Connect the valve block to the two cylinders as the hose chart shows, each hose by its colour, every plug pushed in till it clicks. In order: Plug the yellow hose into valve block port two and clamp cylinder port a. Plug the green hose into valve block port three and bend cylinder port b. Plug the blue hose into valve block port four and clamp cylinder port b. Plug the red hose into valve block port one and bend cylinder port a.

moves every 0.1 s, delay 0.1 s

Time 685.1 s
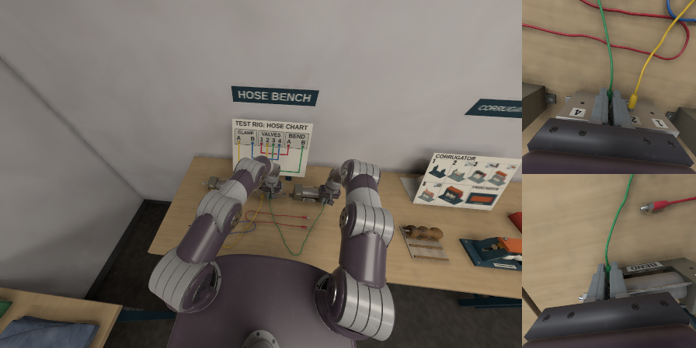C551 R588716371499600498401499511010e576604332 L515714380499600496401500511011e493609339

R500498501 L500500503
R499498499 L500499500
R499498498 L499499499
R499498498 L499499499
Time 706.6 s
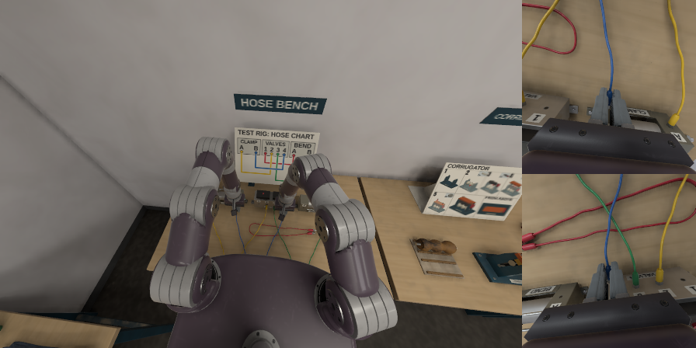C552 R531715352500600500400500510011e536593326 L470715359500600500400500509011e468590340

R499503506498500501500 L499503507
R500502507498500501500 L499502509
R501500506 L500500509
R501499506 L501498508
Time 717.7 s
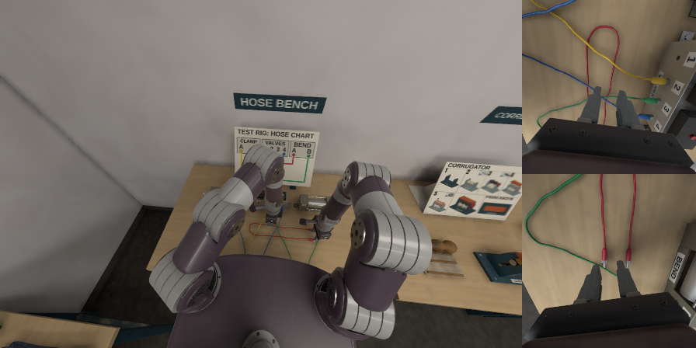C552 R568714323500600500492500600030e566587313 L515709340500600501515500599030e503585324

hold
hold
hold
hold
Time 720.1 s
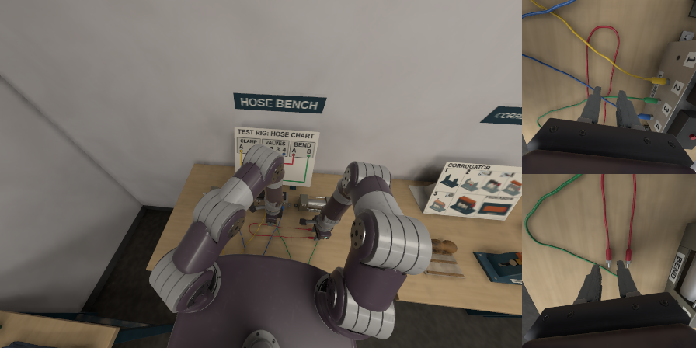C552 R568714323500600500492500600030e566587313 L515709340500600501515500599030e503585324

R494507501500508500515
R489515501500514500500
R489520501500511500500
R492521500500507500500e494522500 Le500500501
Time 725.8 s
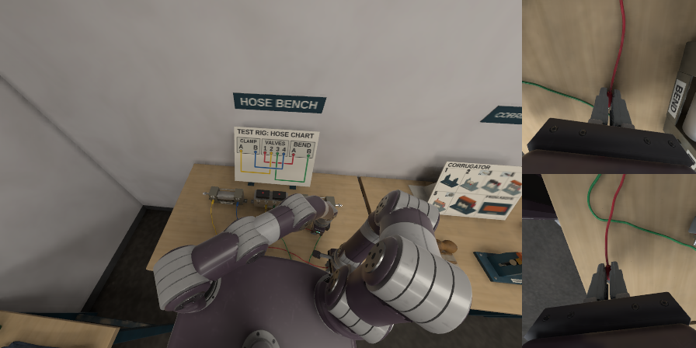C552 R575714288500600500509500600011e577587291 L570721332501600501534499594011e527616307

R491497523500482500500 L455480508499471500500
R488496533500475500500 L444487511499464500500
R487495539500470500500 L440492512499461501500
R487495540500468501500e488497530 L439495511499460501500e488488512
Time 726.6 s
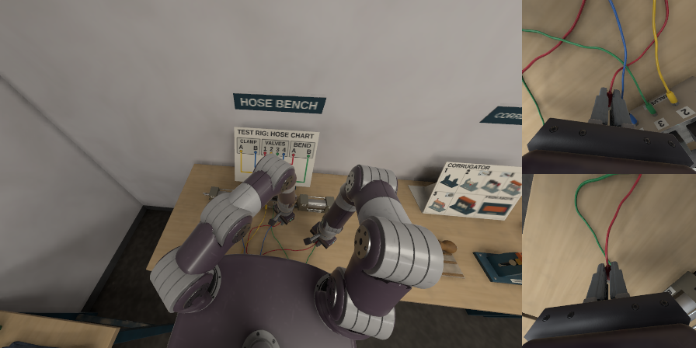C552 R566712316500600499436500577011e565585308 L526712341501600500436500577011e510590321

R488495540500468499500 L441496512500461501500e464491521
R487496540500469500500 L447500517500463501500e465498521
R488499541501470500500 L457505523499466501500e469505521
R489503539501474500500 L472509524500474501500
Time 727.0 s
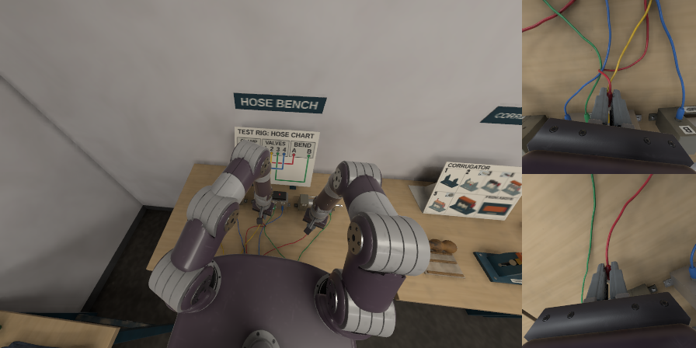C552 R562711334500600499408501538011e560586313 L503711349501600500405501530011e495586330

R491506535500479500500 L486509521501484501500
R495507526501486500500 L495506512500493501500
R497506516501492500500 L499501503500498500500
R498503507501496500500
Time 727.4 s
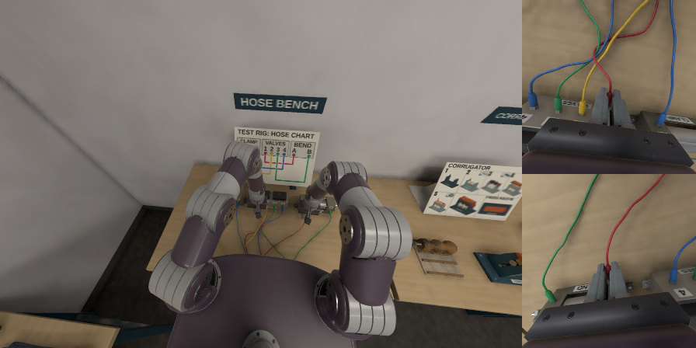C552 R558714346501600499401501513011e556592318 L498715355500600499401500510011e488591335

hold
hold
hold
hold
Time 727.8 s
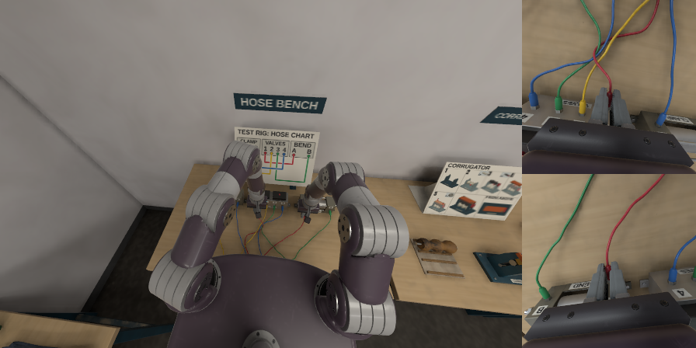C552 R558715349500600500400500509011e556593320 L498715356501600500400501510011e488591335

hold
R501499499
L500499499
hold
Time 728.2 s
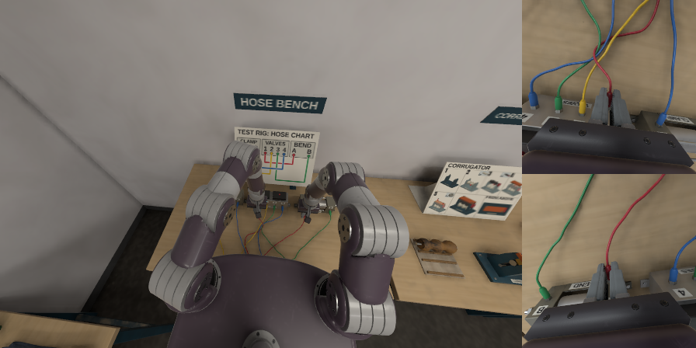C552 R558715349500600500400500509011e556593319 L498715356501600500400501510011e488591335

hold
L500500500
hold
R500501502499500500500 L500501501
R499504505498501501500 L500503504499500501500
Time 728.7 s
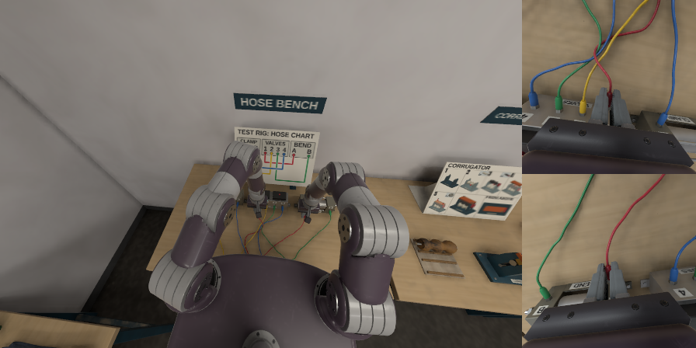C552 R558715349500600500400500509011e556593320 L498715356501600500400501510011e488591335

R500504507 L500504507498500501500
R501501508 L500502509
R501499509 L500500509
R500499509 L500499509
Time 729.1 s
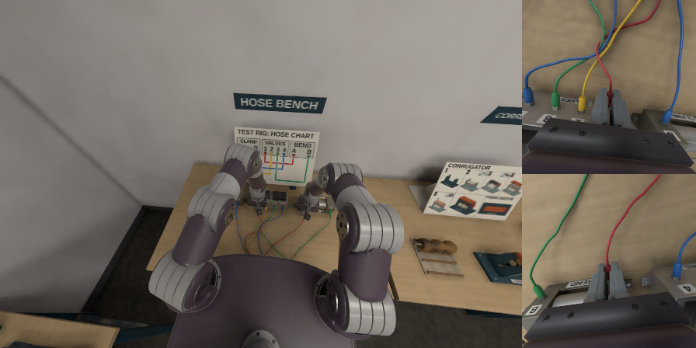C552 R558716352499600498400500510011e556596321 L498716359500600498400500510011e488594336

R500499509 L501499509
R501498512 L501499512
R501498513 L501499513
R501499514 L502499514
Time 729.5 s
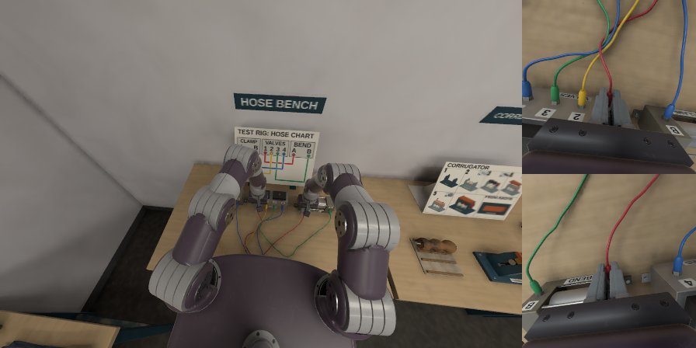C551 R559716356499600496400500510011e557598324 L498716364499600496400500510011e487596339

R501499514 L502499513
R501499511
R501499509 L501499509
R500499504 L501499504
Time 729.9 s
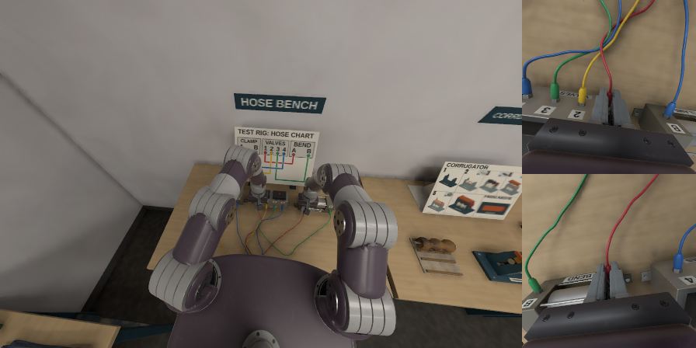C551 R559716358499600496400500510011e557600326 L499716365499600496400500510011e487597340

R500499501 L500499501
R500499499 L500499499
R499499498 L500499498
hold
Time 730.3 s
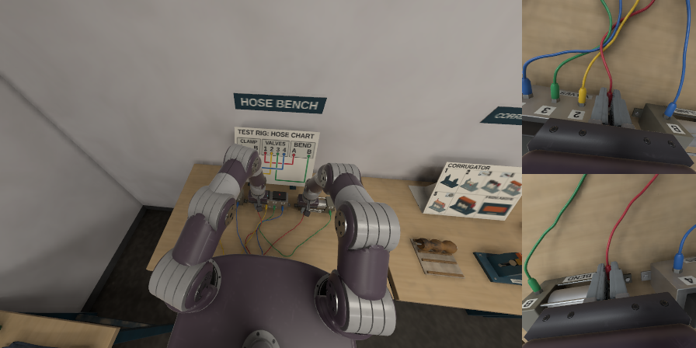C552 R559717356499600497400500510011e557598323 L499716363500600497400500510011e487596337

hold
R500498498500500500519 L500499499501500500519
hold
hold
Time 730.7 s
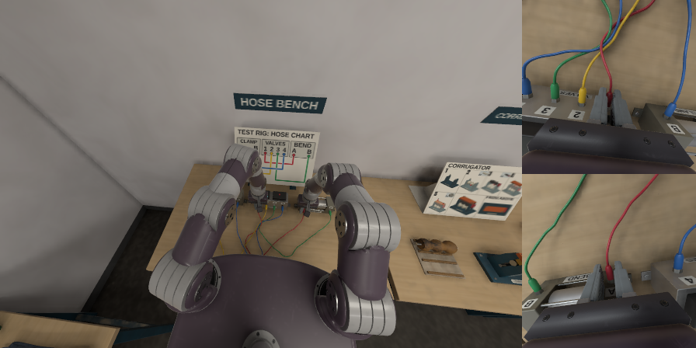C552 R559716355500600498401500510030e557598322 L499716363500600498400500510027e487595337

R499499499
hold
hold
R499492497 L499492496
R499479492501500500500 L499479491501500499500
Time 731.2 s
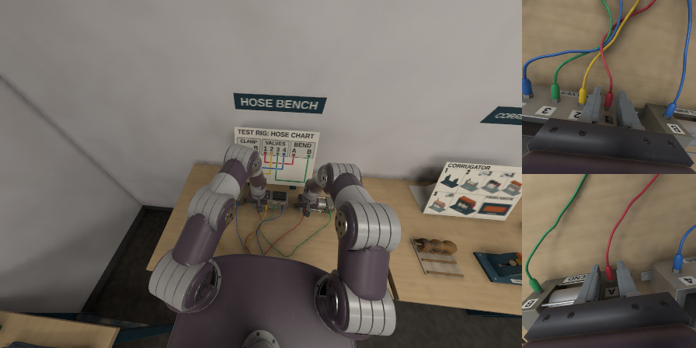C552 R559716356500600498401500510030e557598322 L499716363500600498400500510030e487595337

R500470481502500500540 L496470481502500499540
R500467465 L492467467
R501469454501500500500 L489469456
R502472449 L488472452500500500500
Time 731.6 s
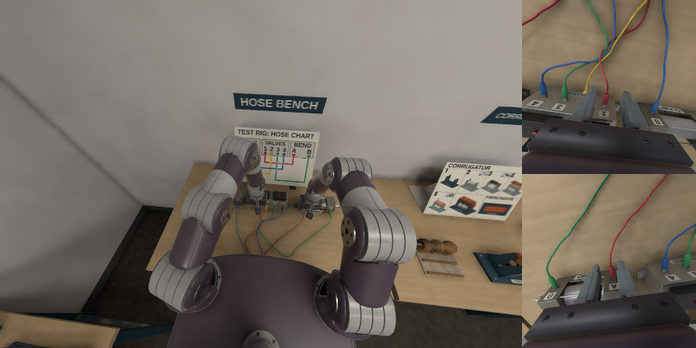C552 R559705347500600500401500510030e557585316 L497705355501600501400501510060e487582332

R501477453 L489476455
R501483462 L490482463
R501489475 L493489477
R500495489 L497495490
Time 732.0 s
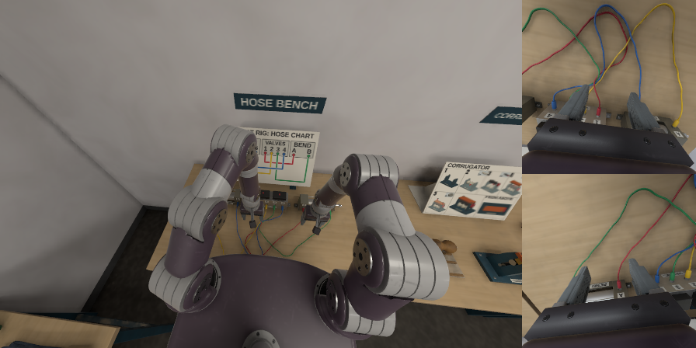C552 R560695329500600501401499510070e557572306 L492695337501600501400501510070e486569325

hold
hold
hold
hold
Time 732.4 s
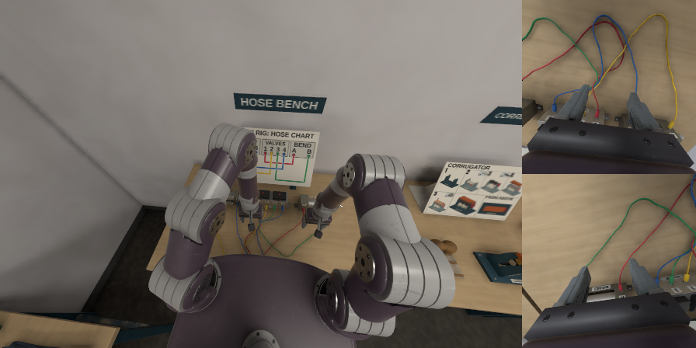C552 R560694326500600500401499510070e557570304 L492694334501600501400500510070e486568323

hold
hold
hold
hold
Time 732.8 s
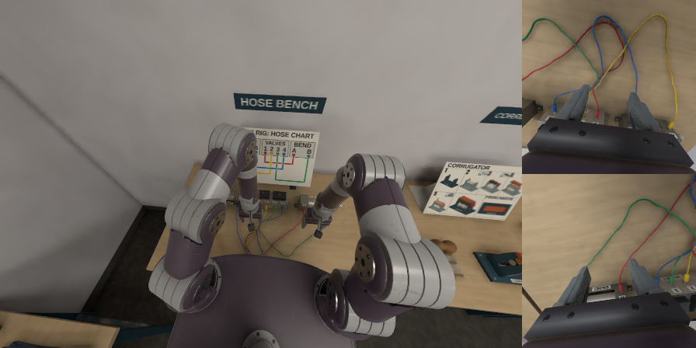C552 R560694326500600500401500510070e557570304 L492694334500600501400500510070e486568323

hold
hold
hold
hold
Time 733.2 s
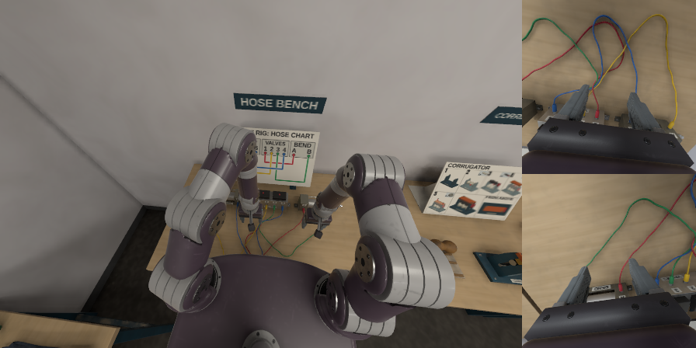C552 R560694326500600500401500510070e557570304 L492694334500600500400500510070e486568323

hold
hold
hold
hold
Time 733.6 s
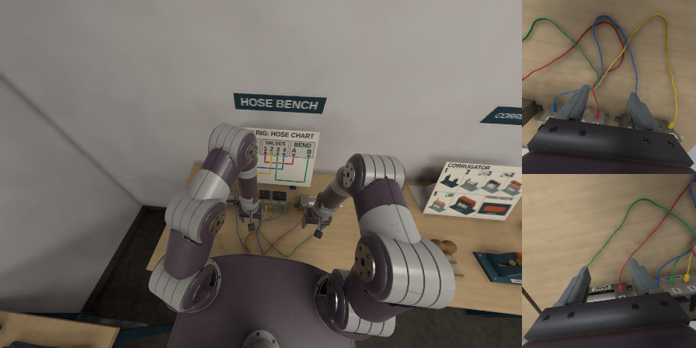C552 R560694326500600500401500510070e557570304 L492694334500600501400500510070e486568323

done
